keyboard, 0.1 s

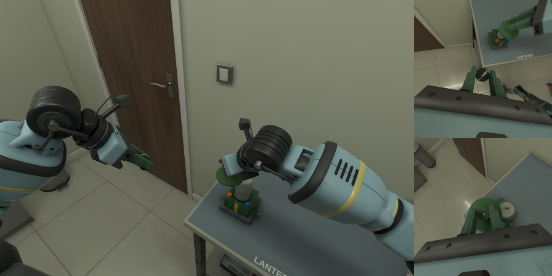R 69 400 408, -24 79 56, 91 -1 41, 27. L -156 324 357, 47 82 33, 57 0 -82, 28. Base. Camera 629, 0 58 81, 100 0 0

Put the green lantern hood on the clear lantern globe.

R> d6 w4 x10 L> x9
